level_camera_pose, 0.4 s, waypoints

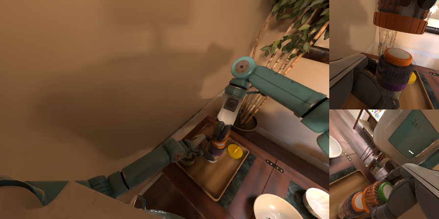R 209 412 282, 0 100 0, -55 0 -83, 60, tips 15 10 124, 21 85 125, 4 85 125. L 218 571 280, 75 62 -25, -32 0 -95, 61, tips 15 -9 124, 21 -85 125, 4 -85 125. Base. Camera 621, 0 72 69, 100 0 0
R552603321500600500445500417060t500500500i500500500m500500500 L555643320575562475468500405061t500500500i500500500m500500500 B500500500

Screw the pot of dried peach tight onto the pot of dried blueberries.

R556609320500600500445500417045t502528495i499482498m501490499 L555643320575562475468500405046t502472496i499518498m500511498
